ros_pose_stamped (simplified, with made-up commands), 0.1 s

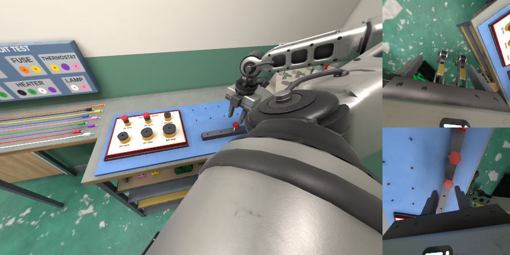R 177 -489 868, 0 0 -100, -96 27 0, 41. L 360 136 1057, 0 0 -100, 0 -100 0, 110. Base. Head -53 46. Camera 88 -65 1215, 42 -56 -72, -80 -60 0
right_pose: {position: {x: 0.1771, y: -0.4890, z: 0.8680}, orientation: {x: 0.604, y: -0.797, z: 0.002, w: 0.001}}
right_gripper: {position: 0.0408}
left_pose: {position: {x: 0.3604, y: 0.1357, z: 1.0572}, orientation: {x: 1.000, y: 0.000, z: 0.000, w: 0.000}}
left_gripper: {position: 0.1100}
base: {forward: 0.0000, left: 0.0000, turn_left: 0.000}
head: {pan: -0.931, tilt: 0.800}

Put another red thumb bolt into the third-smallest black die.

right_pose: {position: {x: 0.1680, y: -0.4941, z: 0.8681}, orientation: {x: 0.633, y: -0.774, z: -0.003, w: 0.000}}
left_pose: {position: {x: 0.3605, y: 0.1357, z: 1.0573}, orientation: {x: 1.000, y: 0.000, z: 0.000, w: 0.000}}
base: {forward: -0.0001, left: 0.0000, turn_left: 0.000}
head: {pan: -0.929, tilt: 0.800}
